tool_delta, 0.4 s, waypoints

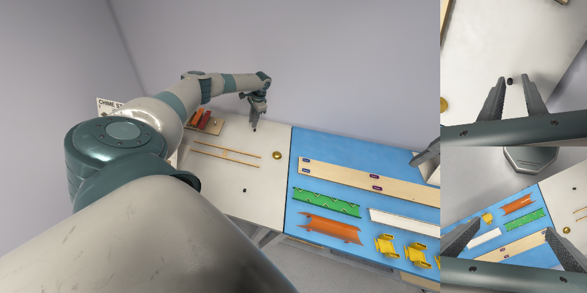R 421 281 127, 0 100 0, -63 0 78, 128. L 182 707 707, 0 100 -1, -29 0 96, 32. Base. Head 51 52. Camera 1549, 0 80 61, 100 0 0

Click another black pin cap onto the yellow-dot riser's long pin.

R501500500 L484489515499500499500 B500500500
